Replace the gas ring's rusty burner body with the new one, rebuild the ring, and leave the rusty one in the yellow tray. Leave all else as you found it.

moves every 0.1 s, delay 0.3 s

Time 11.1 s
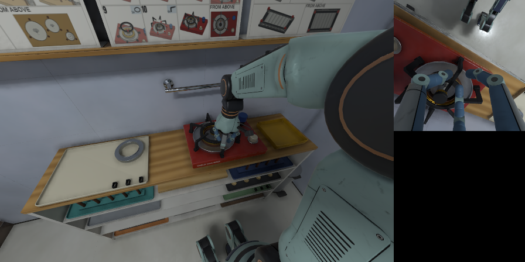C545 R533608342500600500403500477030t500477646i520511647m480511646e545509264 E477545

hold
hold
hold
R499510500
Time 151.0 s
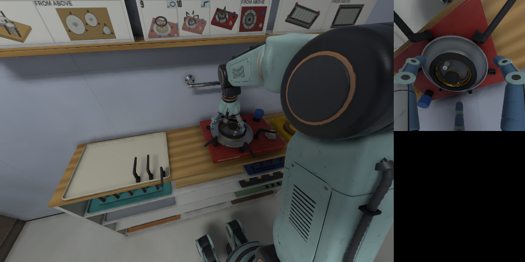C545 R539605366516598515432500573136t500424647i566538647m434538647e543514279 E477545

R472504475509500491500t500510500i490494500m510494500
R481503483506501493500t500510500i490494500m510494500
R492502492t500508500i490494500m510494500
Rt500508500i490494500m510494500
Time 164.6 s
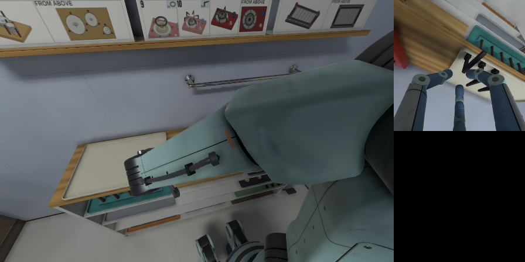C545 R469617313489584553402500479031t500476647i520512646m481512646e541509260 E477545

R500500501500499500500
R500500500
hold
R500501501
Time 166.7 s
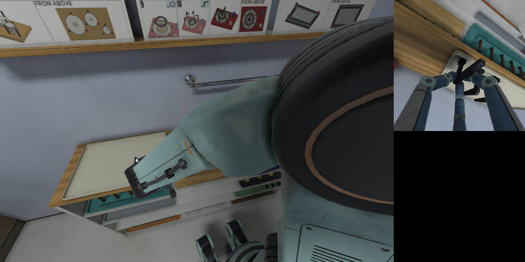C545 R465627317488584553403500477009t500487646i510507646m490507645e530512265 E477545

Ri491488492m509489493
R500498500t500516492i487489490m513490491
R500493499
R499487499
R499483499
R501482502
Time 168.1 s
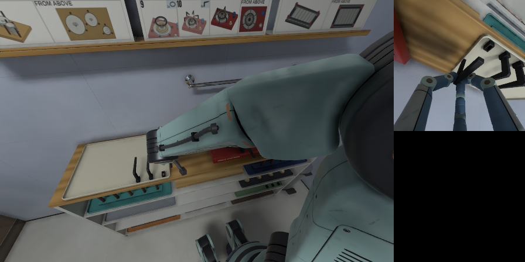C545 R475615333485583553403497477004t500488647i506506644m494506644e541509262 E477545

R542491536501501503500
R542492536501501503500
R541492536501500503500
R539491535501500502500m511490491
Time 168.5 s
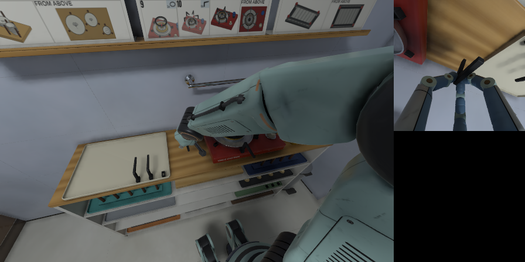C545 R492611350481582554403492477004t500488647i506506644m494506644e545508260 E477545

R539491535501500502500
R540492536501500503500
R542492537501500504500
R542492537501500503500
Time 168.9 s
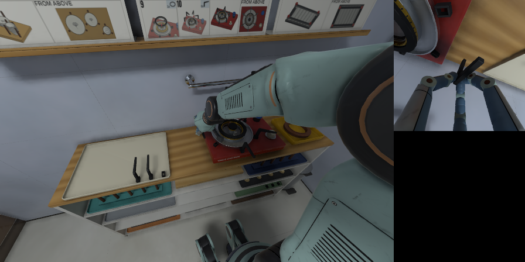C545 R509607366478581555403488478004t500488647i506506644m494506643e545509262 E477545

R542491537501500503500
R541492537501501503500
R538500538501501503500
R532511539501500503500
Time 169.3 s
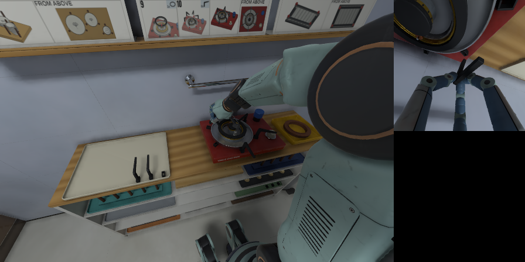C545 R528604382473579555404483478004t500488647i506506644m494506643e545511270 E477545

R524515535501500502500
R517513527
R508507515
hold
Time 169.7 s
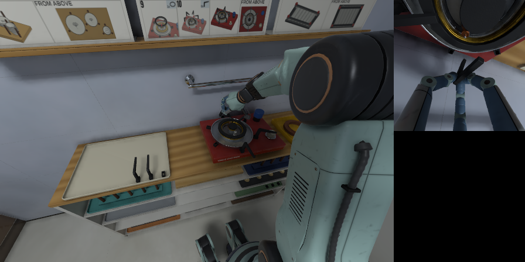C545 R543605398470578555405479478004t500488647i506506644m494506643e549517284 E477545

hold
hold
R500500500
R501502500500501500500
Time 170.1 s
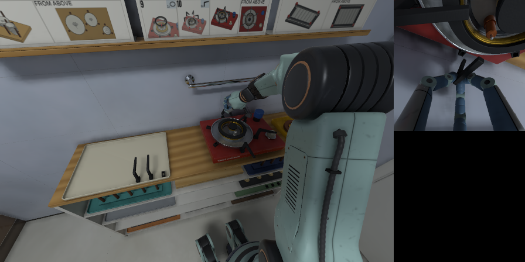C545 R546608404470577556405479478004t500488647i506506644m494506643e552521292 E477545

R502503500
R502504500500501500500
R503505500
R502505500500501500500
R501504500t500517490i488490491m512490491
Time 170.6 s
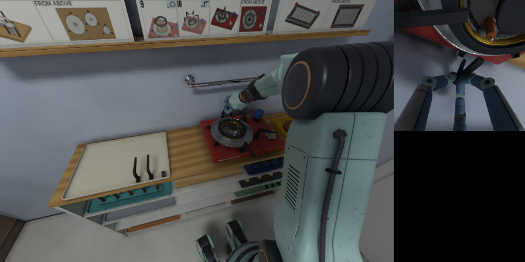C545 R547609404470577556405479479004t500488647i506506644m494506643e552521292 E477545

R500503500
R500502500
R500502500
R500502500
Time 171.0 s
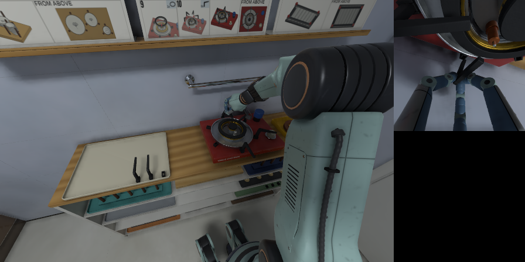C545 R548611404471577557404479480004t500488647i506506644m494506643e552522293 E477545

R500502500
R500502500
R500500500
hold
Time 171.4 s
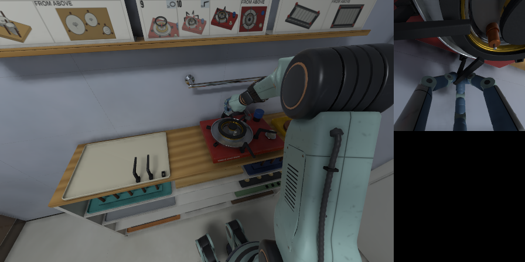C545 R548612404471577557404479480004t500488646i506506644m494506643e552522293 E477545

hold
hold
hold
hold
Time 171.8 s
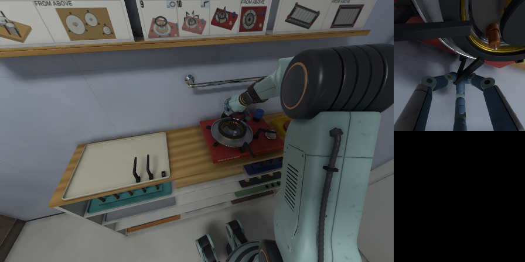C545 R548612404471577557404479480004t500488646i506506644m494506643e552522293 E477545

R503500498499500498500
R505500496498500496500
R503501496498500493500
R499501498497500491500
R495501501496501489500
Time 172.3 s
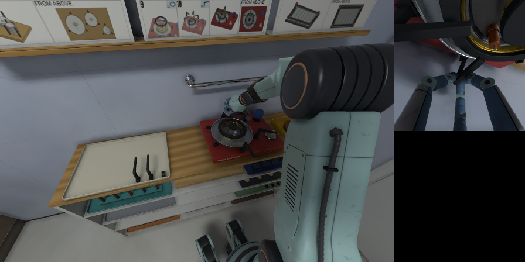C545 R548612404472578556404480480004t500488646i506506644m494506643e552522293 E477545

R492501503495501488500
R490501504496500489500
R492501504497500491500
R496500503
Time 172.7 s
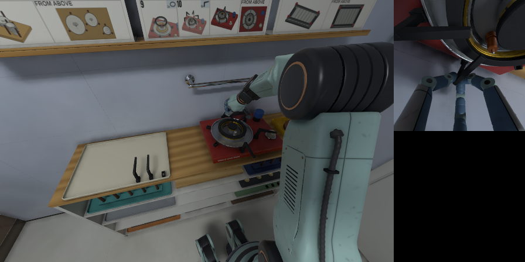C545 R548613403482583553402491481004t500488646i505506644m494507643e550522293 E477545

R498499501
hold
hold
R500502500500500499500
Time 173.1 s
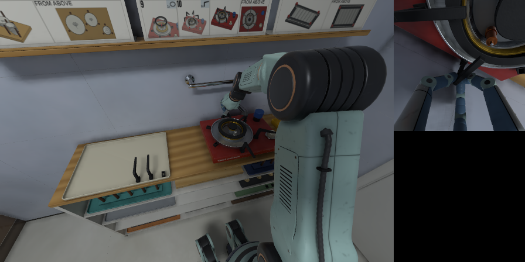C545 R545613404492587549402502481004t500488646i505506644m494507643e547523294 E477545

R499504501
R498505501
R499505501t500512493i491491493m509492493
Rt500504498i497497498m503497498
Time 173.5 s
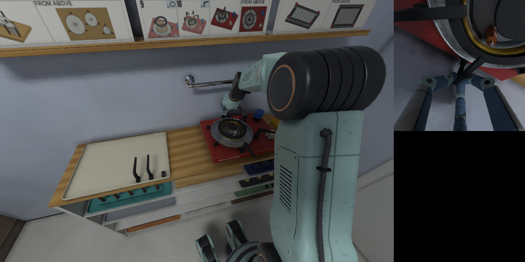C545 R545613404493587549402502481004t500488646i505506644m494507643e547523294 E477545

Rt500499500i501501500m499501500
Rt500497500i503502500m497502500
Rt500495500i504502500m496502500
Rt500490500i510504502m491503502
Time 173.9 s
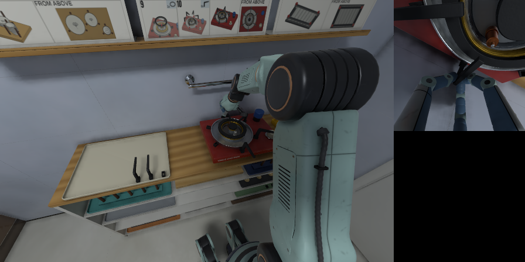C545 R545615405493587549402503481004t500487646i506507644m494507643e547524295 E477545

Rt500493500i511503502m490503502
Rm492502502
hold
Ri502500501m497501501
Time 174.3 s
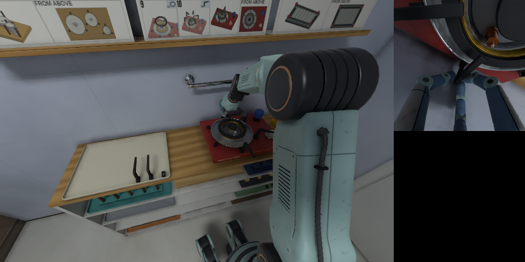C545 R545615405493587549402503481016t500481647i511509645m489509644e547524295 E477545

R500498498
R500490492
R500480485
R498474478499499500500
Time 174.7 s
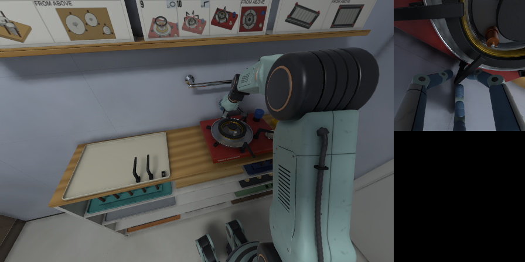C545 R545615405493587549402503481029t500477646i519511646m481511646e547524295 E477545

R492476473498499500500
R478486470496500499500
R465497468494500499500
R459502468493499499500
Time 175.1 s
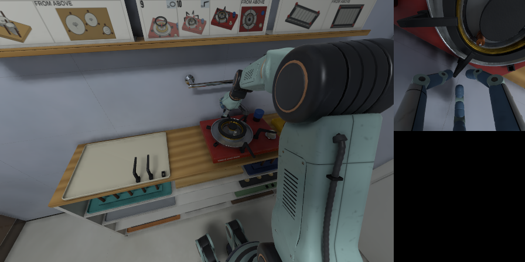C545 R544608399493587549402503481030t500477646i520511647m480512646e547519288 E477545

R459502467493499499500
R459501467493500499500
R458500467494500499500
R458500467493499499500
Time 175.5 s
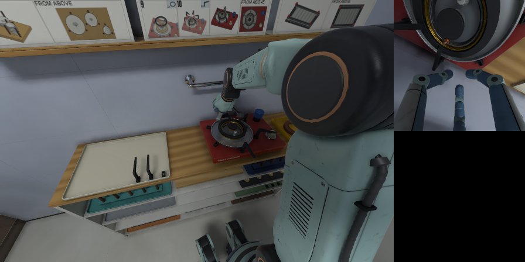C545 R531605385494590542402503480030t500477646i520511647m480512646e544514279 E477545

R458500467493499499500
R459500468493499499500
R458501467493499499500
R458503468493499499500
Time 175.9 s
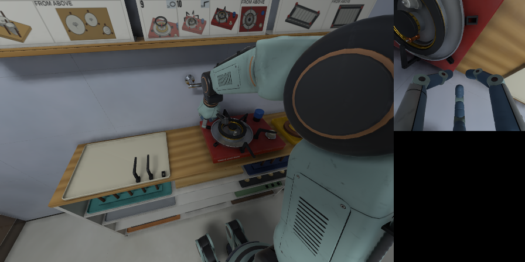C545 R513605370495594534402503480030t500477646i520511647m480512646e541513273 E477545

R459506468493500499500
R459509468493500500500
R459512468492499500500
R459513468493499500500
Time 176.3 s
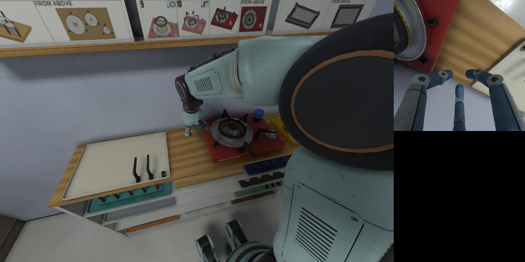C545 R495606356497597525402503479030t500477646i520511647m480512646e538512272 E477545

R459514468493499500500
R460514468493499499500
R460515468493500499500
R460514469493500500500
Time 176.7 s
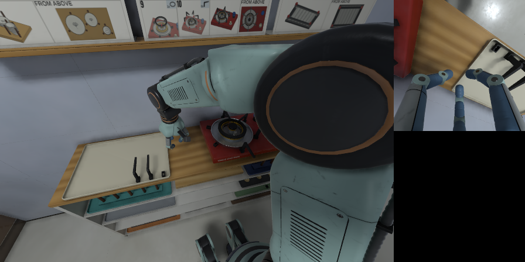C545 R477610342498599516402502478030t500477646i520511647m480512646e532514273 E477545

R462513471494499500500
R470511476495499500500
R478508483496500500500
R489504491
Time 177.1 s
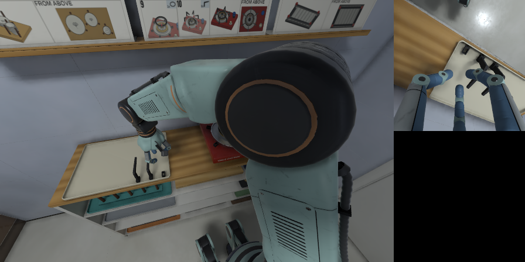C545 R460617328500600506403501478030t500477646i520511647m480512646e523518276 E477545

hold
R500500500
hold
R500501500
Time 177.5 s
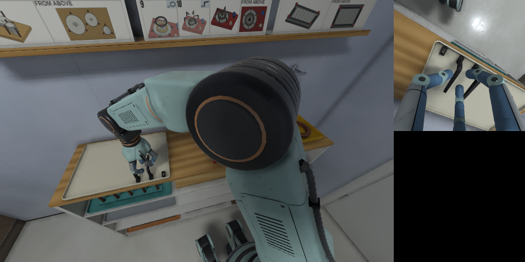C545 R450620320501600501403501477030t500477646i520511647m480512646e516522277 E477545

R501507500
R502513500499499500500
R502515501
R501512501t500505500i495497500m504497500
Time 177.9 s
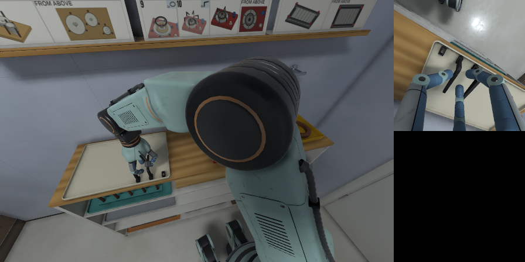C545 R450621320500600501403500477030t500477646i520511647m480512646e516522277 E477545

R501508500
Rt500505500i495497500
R500501500t500505500i495497500m504498500
Rt500505500i495497500m504498500
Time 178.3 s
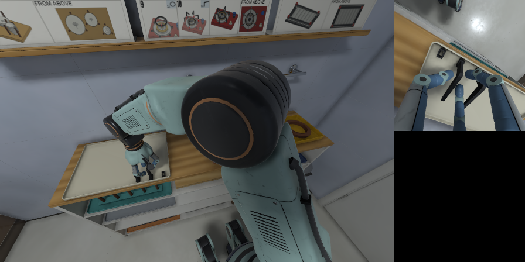C545 R450626320500600500403500476025t500480646i517510647m482511647e515523279 E477545

Rt500505500i495497499m504498500
Rt500499500i494497499m504498500
Rt500499500i494496499m504497500
Rm504497500
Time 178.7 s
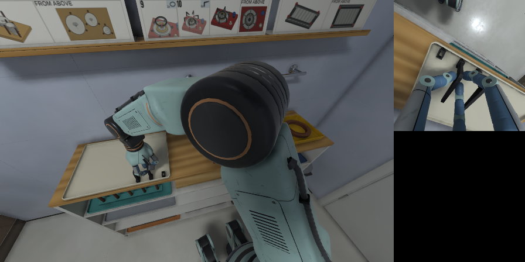C545 R450627320500600500403500476014t500485647i512507647m486508647e515523279 E477545

Ri495496500m505497500
Rt500502499i498498499m501499499
Rt500508496i492494494m507495495
Rt500515493i485490488m514491490
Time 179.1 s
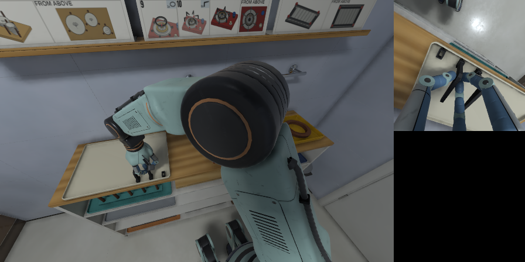C545 R450627320500600500403500476009t500484647i508506647m490506647e515523279 E477545

Rt500518491i481487485m518489487
Ri483488487
R500498500m516489488
R500493500500501501500m517489487
R500487499501501501500i484487487
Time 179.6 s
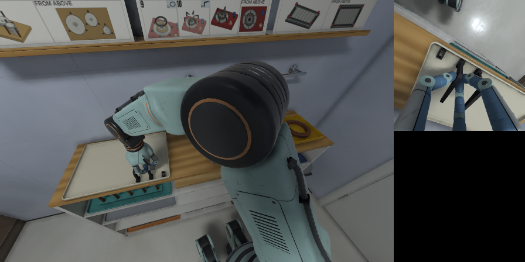C545 R451627320500600500403500476003t500486646i505505646m493505645e515523279 E477545

R500483499
R501482501
R507483508500503498500
R515485516500507497500
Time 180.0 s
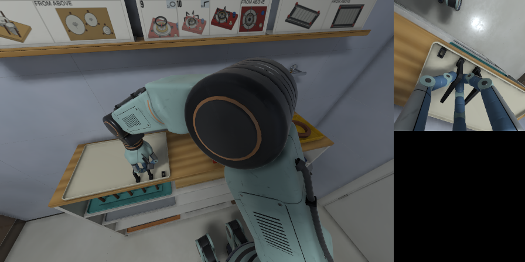C545 R450623320500600501403500477003t500486646i505504646m494505645e516522278 E477545

R525489527500512495500
R533492535500515494500
R535494538500516493500
R536494537501517492500
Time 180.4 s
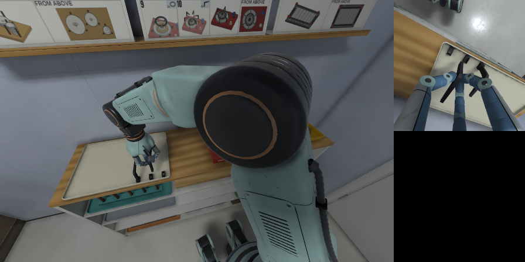C545 R455616325503600500401503484003t500486646i505504646m494504645e518521277 E477545

R538495533502517492500
R540495527502517492500
R541495521503517492500
R541496517504517492500
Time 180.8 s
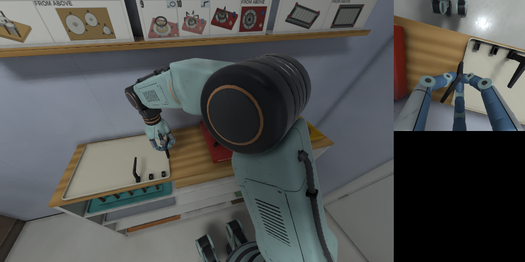C545 R471614341513599499401513509003t500486646i505504646m494504645e521522283 E477545

R542496515504516492500i485486488m517490488
R541496515504516492500
R542496516504516492500i482488486
R542496515504516492500
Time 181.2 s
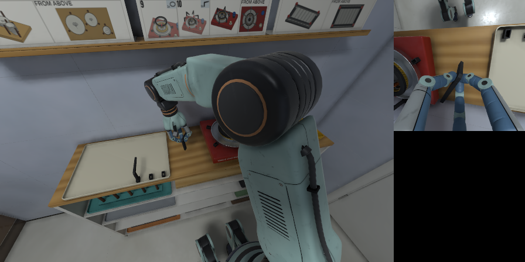C545 R489612349523597498409522534003t500486646i505504646m494504645e524522285 E477545

R541496515504516492500
R540496515504516492500
R534497513503514493500
R525497510503510495500
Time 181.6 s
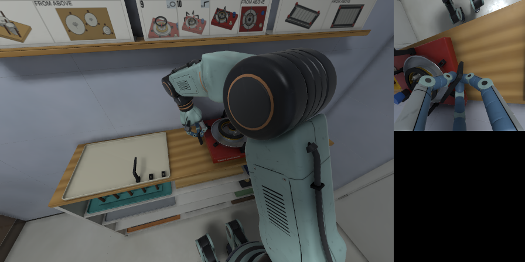C545 R508610356533594497423529556003t500486646i505505646m494505645e528522287 E477545

R514498505502505497500
hold
hold
hold
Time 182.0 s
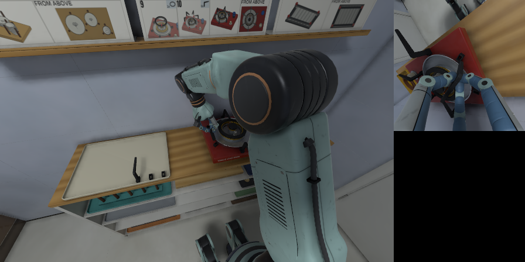C545 R522609361540592494437532571003t500486646i505505646m494505645e531523290 E477545

R501501499
R502502497
R502502496
R502502496499501500500
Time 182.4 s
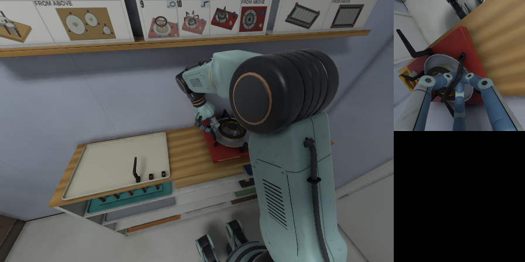C545 R522609361540591494437532571003t500486646i505505646m494505645e531523290 E477545

R503503496
R503504497
R503503496
R502502497
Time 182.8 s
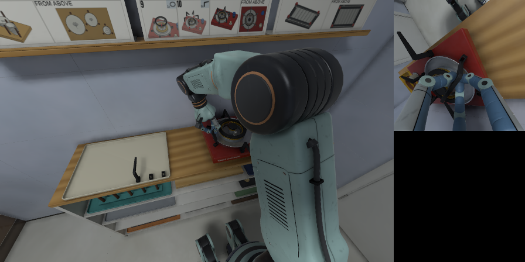C545 R523610359540591493438533571003t500486646i505505646m494505645e532522289 E477545

R501502499
R500502500
R500502500
R500502500
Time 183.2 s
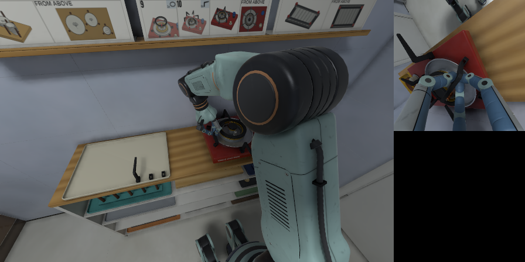C545 R524611358540591493438533571003t500486646i505505646m494505645e532522289 E477545

R500502500
R500502500
R500500500
hold
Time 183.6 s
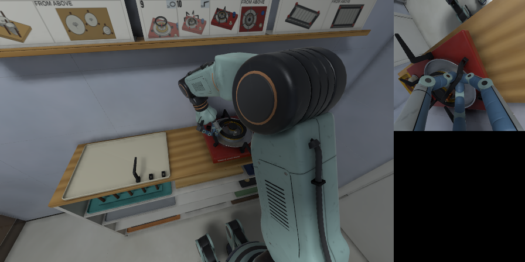C545 R524612358540591493438533571003t500486646i505505646m494505645e532522289 E477545

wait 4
R497500500501500502500
R494500499501500504500
R496500499501500507500
R500500499502500509500
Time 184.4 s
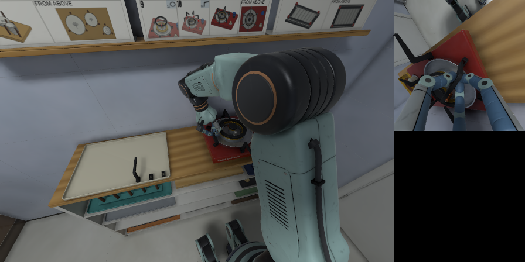C545 R524612358540591493438533571003t500486646i505505646m494505645e532522289 E477545

R505500498503500511500
R508500498504500513500
R510501498503500512500
R510502498502500509500
